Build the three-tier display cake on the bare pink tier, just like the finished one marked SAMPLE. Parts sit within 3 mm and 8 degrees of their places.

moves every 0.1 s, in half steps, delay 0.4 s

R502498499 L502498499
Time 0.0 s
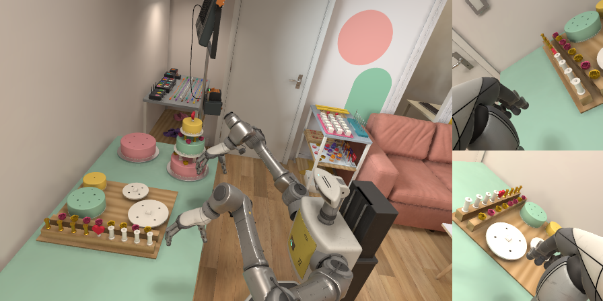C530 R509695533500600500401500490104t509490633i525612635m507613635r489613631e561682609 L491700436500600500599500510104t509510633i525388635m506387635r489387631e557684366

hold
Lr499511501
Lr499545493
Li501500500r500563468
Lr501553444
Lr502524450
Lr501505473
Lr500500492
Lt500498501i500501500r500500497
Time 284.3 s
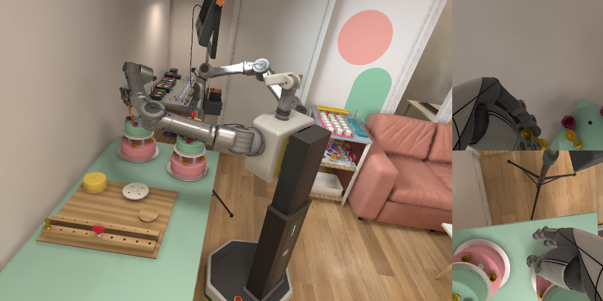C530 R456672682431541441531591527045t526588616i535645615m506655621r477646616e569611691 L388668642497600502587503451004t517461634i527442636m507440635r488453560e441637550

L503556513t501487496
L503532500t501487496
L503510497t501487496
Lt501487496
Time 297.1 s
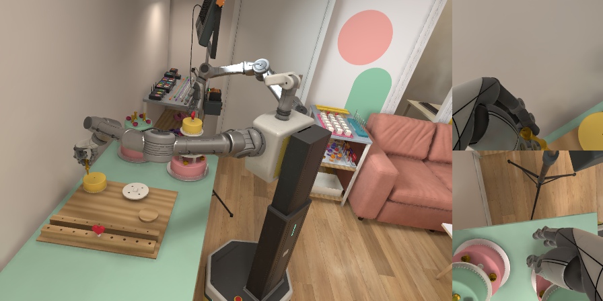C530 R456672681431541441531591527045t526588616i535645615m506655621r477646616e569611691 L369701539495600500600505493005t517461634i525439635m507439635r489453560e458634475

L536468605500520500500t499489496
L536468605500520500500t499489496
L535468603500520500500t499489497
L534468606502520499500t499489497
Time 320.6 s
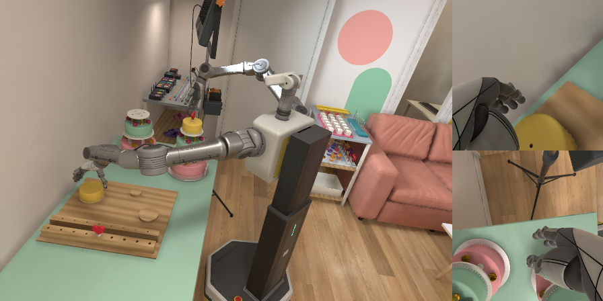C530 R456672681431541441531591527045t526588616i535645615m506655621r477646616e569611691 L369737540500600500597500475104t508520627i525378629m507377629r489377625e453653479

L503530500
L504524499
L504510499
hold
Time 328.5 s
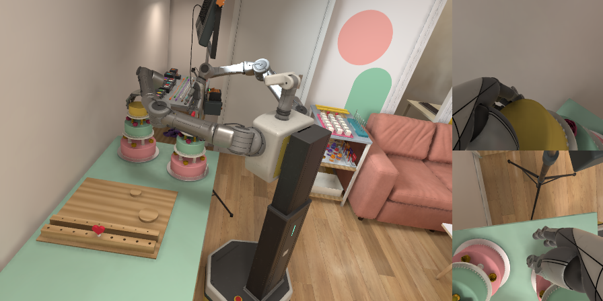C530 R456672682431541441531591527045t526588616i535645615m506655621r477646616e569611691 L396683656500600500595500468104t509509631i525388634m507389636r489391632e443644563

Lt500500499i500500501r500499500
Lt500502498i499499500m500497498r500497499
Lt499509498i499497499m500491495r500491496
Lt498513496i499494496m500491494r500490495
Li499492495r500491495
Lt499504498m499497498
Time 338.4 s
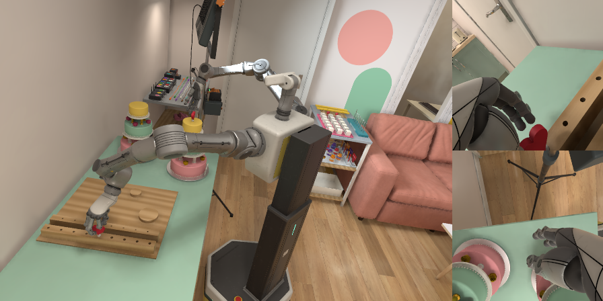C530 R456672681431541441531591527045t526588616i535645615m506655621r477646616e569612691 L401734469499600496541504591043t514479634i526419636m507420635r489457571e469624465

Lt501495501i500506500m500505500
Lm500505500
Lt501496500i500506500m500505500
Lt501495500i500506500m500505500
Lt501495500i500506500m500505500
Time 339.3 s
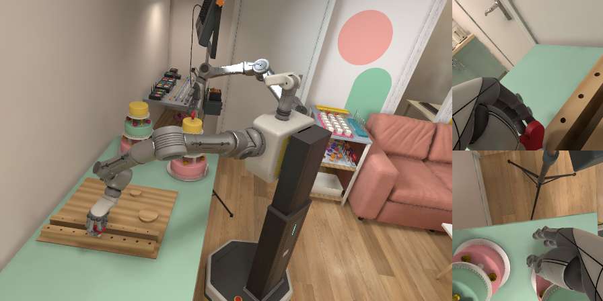C530 R456672681431541441531591527045t526588616i535645615m506655621r477646616e569612691 L401735469498600496541504591028t515472634i526428636m507427635r489457571e469625466

Lt501495500i500506500m500505500
Lt501495500i500506500m500505500
Lt500499500i500502500m500505500
Li499501499m500503500
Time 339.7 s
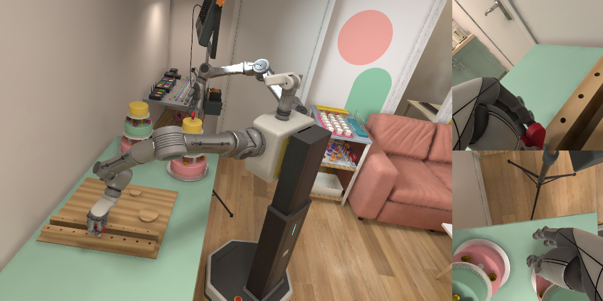C530 R456672681431541441531591527045t526588616i535645615m506655621r477646616e569612691 L401735469498600496541504591016t516466634i526436636m507434635r489457571e469625466

Lt501493498i499505498m500502499r500500499
Lt501487496i499508497m500503497r500500497
L503494500t502484495i498509497m499505497
L503474500t501485495r500500497
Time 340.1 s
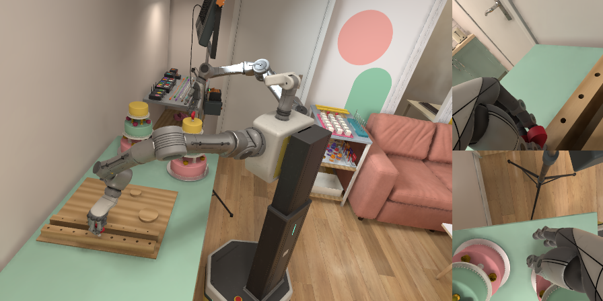C530 R456672681431541441531591527045t526588616i535645615m506655621r477646616e569612691 L401735469498600496541504591010t516465635i526439636m507439636r489457571e469625465

L504452502t501486496r500500497
L503430510500502500500t501486496r500500497
L501422527500506500500t501486496r500500497
L500426557500512500500t501486496r500499497
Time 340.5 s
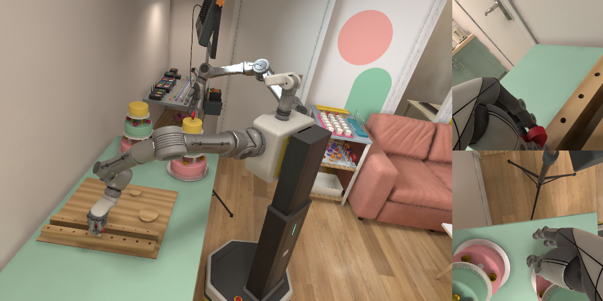C530 R456672681431541441531591527045t526588616i535645615m506655621r477646616e569612691 L401735469499600496541504591008t516463634i526440636m507439635r489457569e469624465

L500436585500516500500t501486496r500499497
L501446602500518500500t501486496r500499497
L500452608500520500500t501487496
L499456607500520500500t501487495r500499498
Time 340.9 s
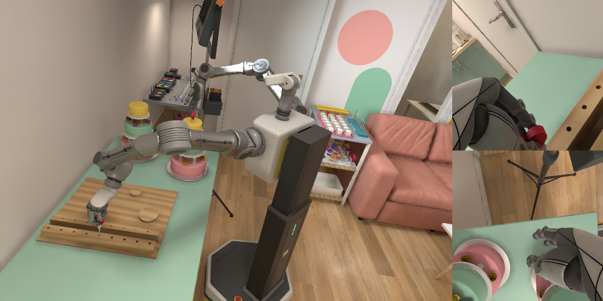C530 R456672681431541441531591527045t526588616i535645615m506655621r477646616e569612691 L401721473498600496544505590008t516463634i526440636m506439635r489457565e474617465

L500456608502520499500t501487495
L500454608500520500500t500487496r500498499
L501454610500520500500t500487496
L500456608500520500500t500487496
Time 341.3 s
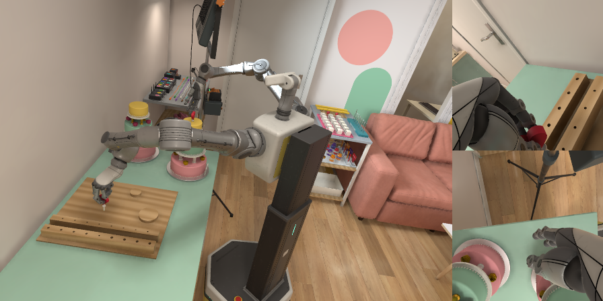C530 R456672682431541441531591527045t526588616i535645615m506655621r477646616e569612691 L401710494498600496555505583008t516463634i526439636m506439635r489455561e472618466

L500456608502520499500t500486496
L500456608503520500500t500486496e453538543
L499456607501520502500t500486496e452532552
L500454608500522500500t500486496
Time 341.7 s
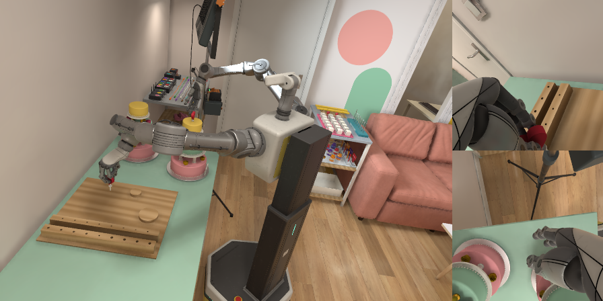C530 R456672681431541441531591527045t526588616i535645615m506655621r477646616e569612691 L400701516497600496566505575008t516463634i526440636m506439635r489453560e465625470

L500454608500522500500t500486496
L500456608500520500500t500486496
L500456608501520502500t500487495
L501454610501520502500t499487495
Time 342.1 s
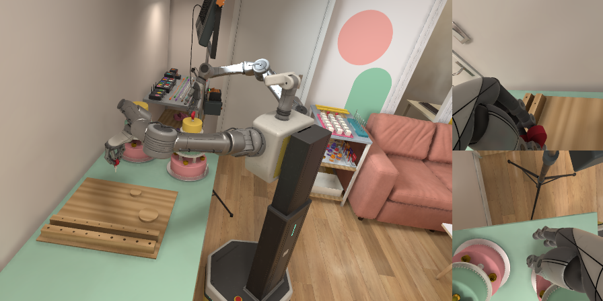C530 R456672681431541441531591527045t526588616i535645615m506655621r477646616e569611691 L399692538497600497576504564008t516463634i526440636m506439635r489453560e456631479

L502454607501520502500t499487496
L502456607500520500500t499487496
L502456607500520500500t499487496e473496591
L502456607501520502500t499486496e481480590
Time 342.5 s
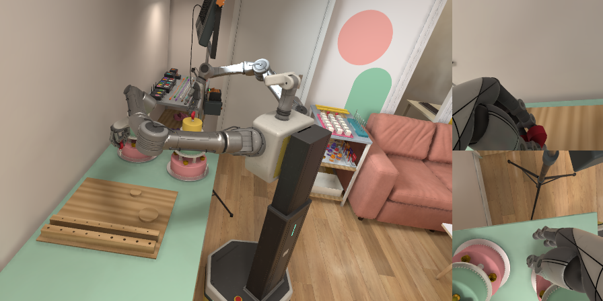C530 R456672681431541441531591527045t526588616i535645615m506655621r477646616e569611691 L398683561497600498585504552008t516463634i526440636m506439635r489453560e447636494

L500454605501520502500t499486496
L502454607501520502500t499486496
L500454608501522502500t499487496
L500454608501522502500t499487496
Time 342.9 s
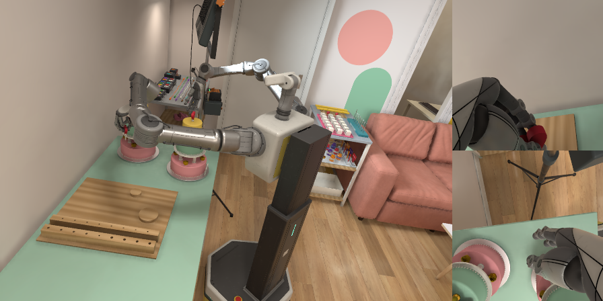C530 R456672682431541441531591527045t526588616i535645615m506655621r477646616e569611691 L398675583497600498592504540008t516463634i526440636m506439635r489453560e441635512

L500454608501520502500t499487496
L502456607501520502500t499486496
L502458607501520502500t498487496
L500462608503522503500t498487496
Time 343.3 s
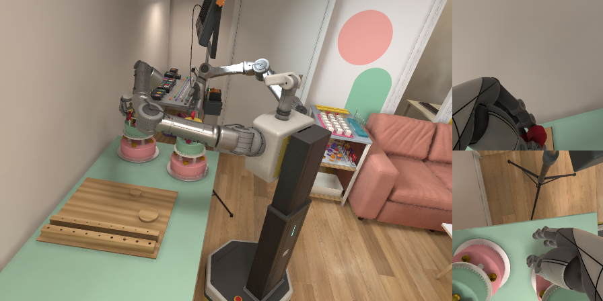C530 R456672682431541441531591527045t526588616i535645615m506655621r477646616e569611691 L397666606497600498597504526008t516463634i526440636m506439635r489453560e440632531

L500468611503522503500t498487496
L500478611501520502500t498486496
L501490602501518502500t498486496
L500508577503514503500t498487496
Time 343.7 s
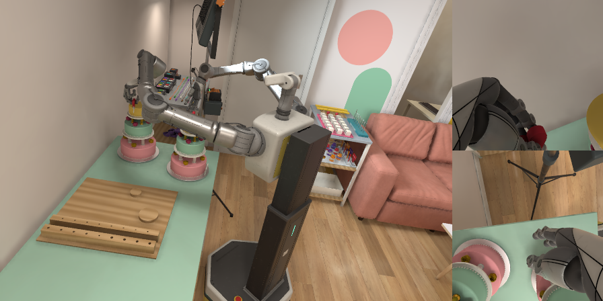C530 R456672682431541441531591527045t526588616i535645615m506655621r477646616e569611691 L396657628497600498599503512008t516463634i526440636m506439635r489453560e442627550

L501522546504510502500t498487495
L500518516t498487495
L500508500t498487496
L502500496501500502500t498487496
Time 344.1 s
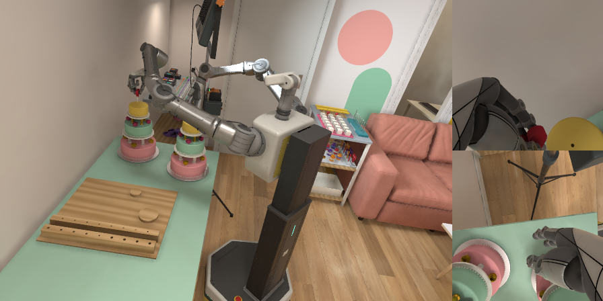C530 R456672682431541441531591527045t526588616i535645615m506655621r477646616e569611691 L396654650497600499600503498008t516463634i526440636m506439635r489453560e448625569

Lt497487496
Lt497486496
Lt497486496
Lt497486496
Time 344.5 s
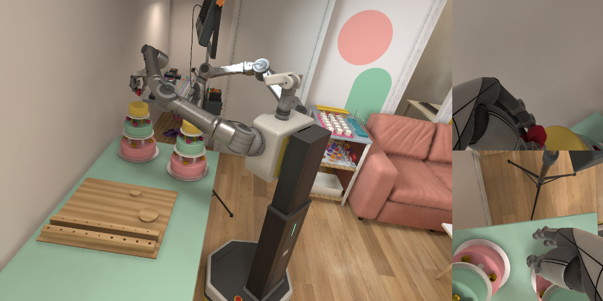C530 R456672681431541441531591527045t526588616i535645615m506655621r477646616e569611691 L396657654496600500600504495008t516463634i526440636m506439635r489453560e449627570

L502498496t497487496
Lt497487496
Lt497487496
Lt497486496
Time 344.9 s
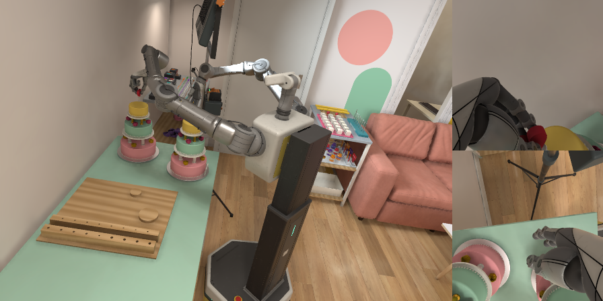C530 R456672682431541441531591527045t526588616i535645615m506655621r477646616e569611691 L396657654496600500600504495008t516463634i526440636m506439635r489453560e449627570

Lt497486496
L503504497t497486496
L503514497t497487495
L502524496500502500500t496487495
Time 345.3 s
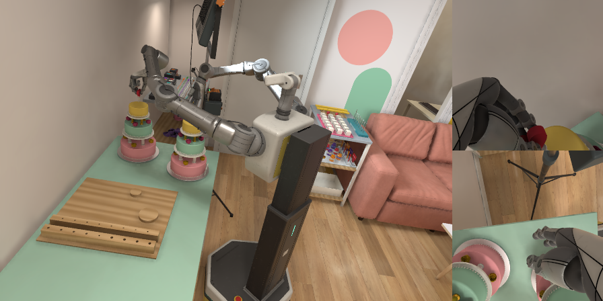C530 R456672682431541441531591527045t526588616i535645615m506655621r477646616e569611691 L396657654496600500600504495008t516463634i526440636m506439635r489453560e448627570

L502530496t496487495
L500534497t496487496
L502534499t496487496i499508498
L502524499t496487496
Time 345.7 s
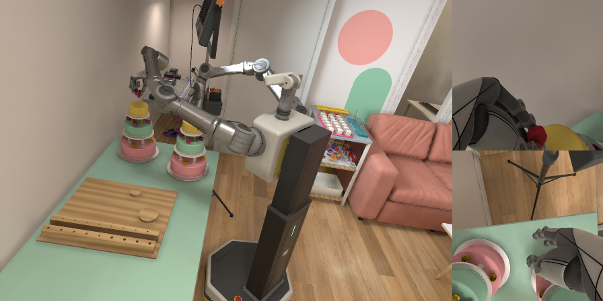C530 R456672682431541441531591527045t526588616i535645615m506655621r477646616e569611691 L395660654496600500600504494008t516463634i526440636m506439635r489453560e448628569

L504512499t496486496
Lt496486496
Lt496486496i498507497
L502502499t496487496
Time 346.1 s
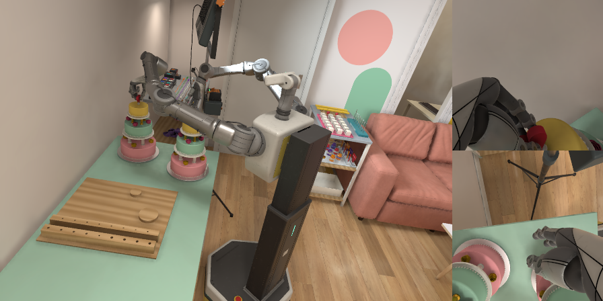C530 R456672682431541441531591527045t526588616i535645615m506655621r477646616e569611691 L395667654496600500600504494008t516463634i526440636m506439635r489453560e447632568

Lt498493498i499504499m500503499
Lt500501500i500500501m500501500
Lm500499500
Li500499500
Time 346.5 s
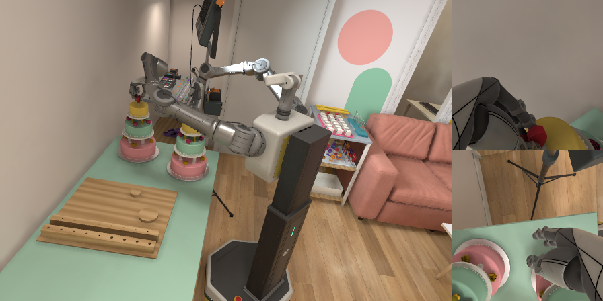C530 R456672682431541441531591527045t526588616i535645615m506655621r477646616e569611691 L395667654496600500600504494007t516463634i526440636m506439635r489453560e447632568

Lt500501500i500499499m500499500
Li500498499m500498500
Lt499505500i500494499m500495500
Lt499508500i499490499m500492500r500502505
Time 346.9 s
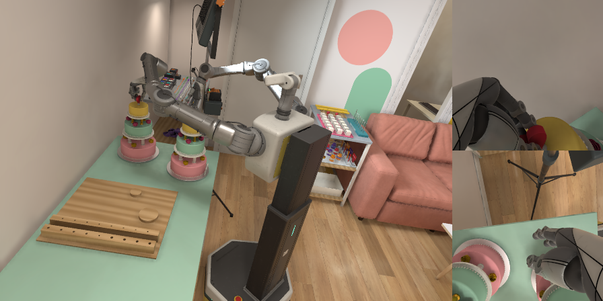C530 R456672682431541441531591527045t526588616i535645615m506655621r477646616e569611691 L395667654496600500600504494010t516465634i526439637m506438635r489453560e447632568

Lt498510500i499488500m500490500
Lt498510500i500488500m500489500r500501506
Li500492500m500491500r500501506
Lr500501505
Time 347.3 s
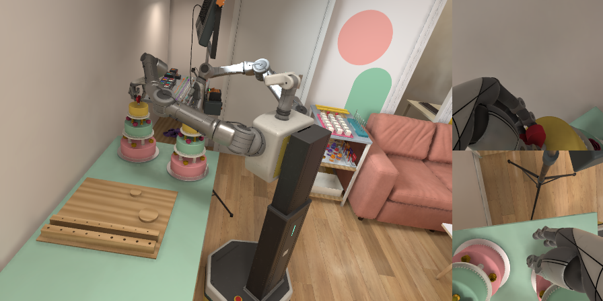C530 R456672682431541441531591527045t526588616i535645615m506655621r477646616e569611691 L395667654496600500600504494020t515469634i526433636m506433635r489454561e447632568

Lt500500499r500501504
Lt500499500
L503486497t500499500
L503466497e507496518
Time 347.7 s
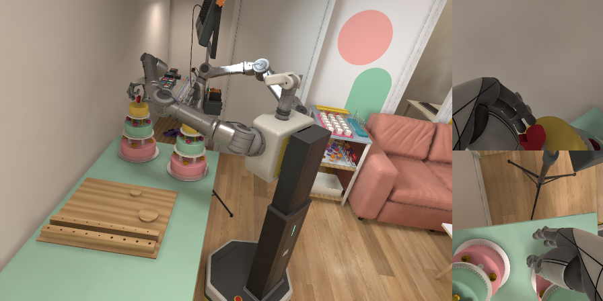C530 R456672682431541441531591527045t526588616i535645615m506655621r477646616e569611691 L395667654496600500600504494041t514479634i526421636m506421635r489456569e447632568

L502446490t500503500i500497500m500497500e508484509
L500436474t499506500i500493500m501493500
L494440448t499509500i500491500m500491500
L490458421
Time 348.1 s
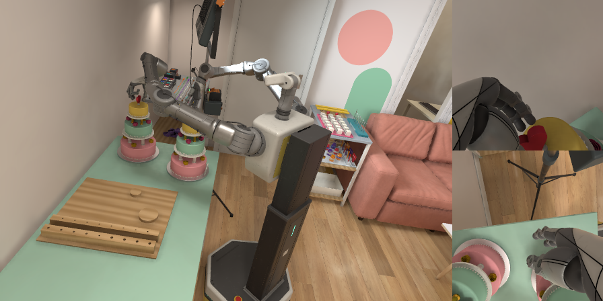C530 R456672682431541441531591527045t526588616i535645615m506655621r477646616e569611691 L395664654496600500600504494041t514478634i526421636m506421635r489456571e447631568

L485480402m500497500
L481492394
L484494397
L486496403
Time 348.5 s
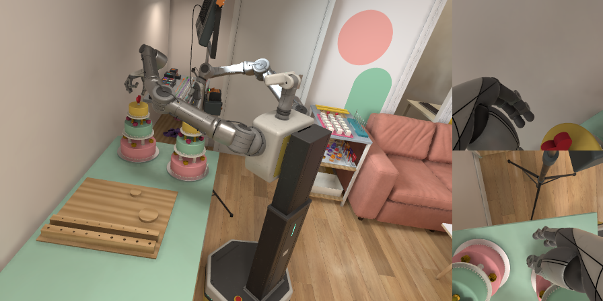C530 R456672682431541441531591527045t526588616i535645615m506655621r477646616e569611691 L394653645495600500600505494058t513486634i526412636m507412635r489456571e445627560

L490494418
L494496438
L498496463
L500498484
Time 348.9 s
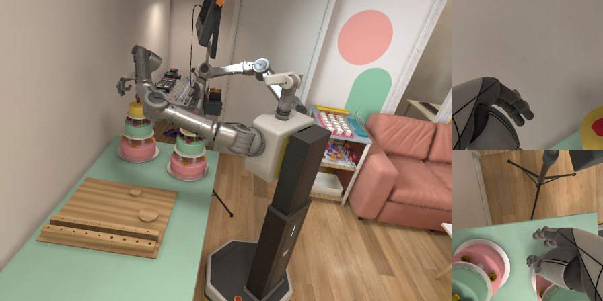C530 R456672681431541441531591527045t526588616i535645615m506655621r477646616e569611691 L390652624495600501600505494060t512487634i526412636m507411635r489456571e441627540

hold
hold
hold
hold
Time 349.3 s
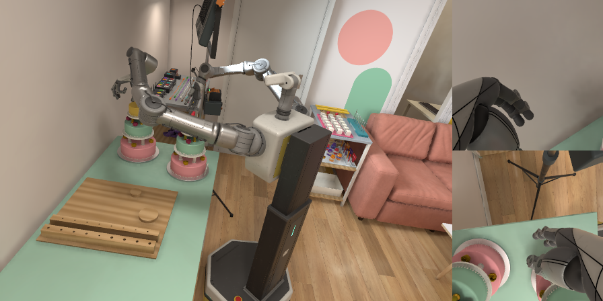C530 R456672681431541441531591527045t526588616i535645615m506655621r477646616e569611691 L388652615496600500600505494060t512487634i526412636m507411635r489456571e440628532

hold
L504496499
L506496501
hold
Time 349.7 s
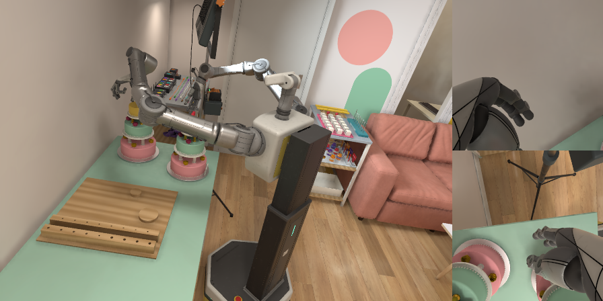C530 R456672681431541441531591527045t526588616i535645615m506655621r477646616e569611691 L388652615496600500600504494060t512487634i526412636m507411635r489456571e440627532

hold
hold
hold
hold
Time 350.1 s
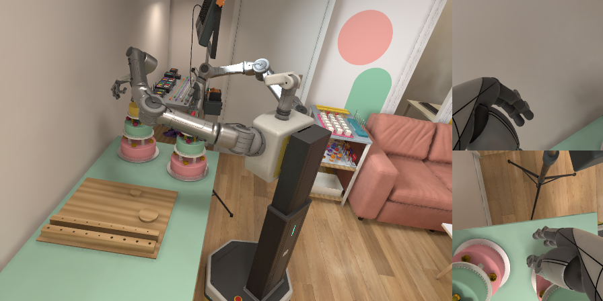C530 R456672681431541441531591527045t526588616i535645615m506655621r477646616e569611691 L388652615496600500600504494060t512487634i526412636m507411635r489456571e440627532

hold
hold
hold
hold
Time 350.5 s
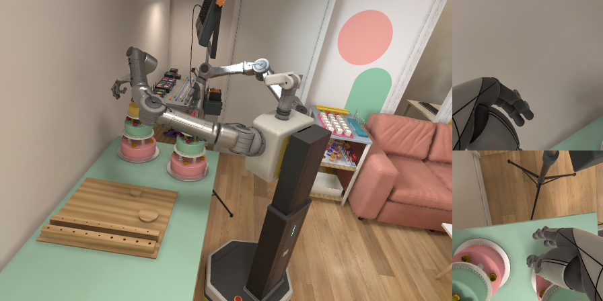C530 R456672681431541441531591527045t526588616i535645615m506655621r477646616e569611691 L389652615496600500600504494060t512487634i526412636m507411635r489456571e440627532

done
